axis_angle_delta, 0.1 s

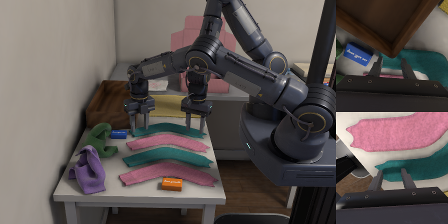R 346 -110 796, 0 0 -100, 89 -45 0, 45. L 565 -112 796, 0 0 -100, -87 -48 0, 45. Base. Camera 489 971 1371, -3 -91 -42, -100 2 3

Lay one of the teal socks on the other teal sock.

right position: 0.0 0.0 0.0
left position: -0.1 0.1 0.1
base: 0.0 0.0 0.0
